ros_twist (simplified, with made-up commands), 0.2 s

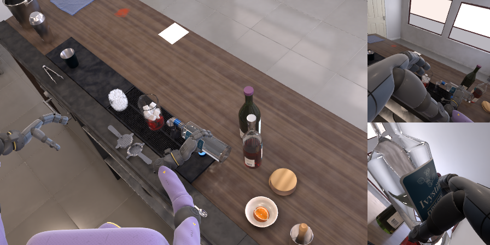R 632 -292 1170, 30 -84 -45, 34 -35 87, 70, tips 19 -6 105, 26 80 107, 7 80 107. L 470 136 1538, -1 -80 -60, -100 1 0, 83, tips 17 11 104, 26 -92 107, 7 -92 107. Camera -189 -433 2472, 57 14 -81, 2 -99 -16

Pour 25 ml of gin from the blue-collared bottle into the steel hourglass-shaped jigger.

right_twist: {linear: {x: 0.001, y: -0.001, z: 0.001}, angular: {x: 0.00, y: 0.00, z: 0.00}}
right_gripper: {position: 0.055}
right_thumb: {thumb_x: 0.000, thumb_y: 0.000, thumb_z: 0.000}
right_index: {index_x: 0.000, index_y: 0.000, index_z: 0.000}
right_middle: {middle_x: 0.000, middle_y: 0.000, middle_z: 0.000}
left_twist: {linear: {x: 0.000, y: 0.000, z: 0.000}, angular: {x: 0.00, y: 0.00, z: 0.00}}
left_gripper: {position: 0.083}
left_thumb: {thumb_x: 0.000, thumb_y: 0.000, thumb_z: 0.000}
left_index: {index_x: 0.000, index_y: 0.000, index_z: 0.000}
left_middle: {middle_x: 0.000, middle_y: 0.000, middle_z: 0.000}
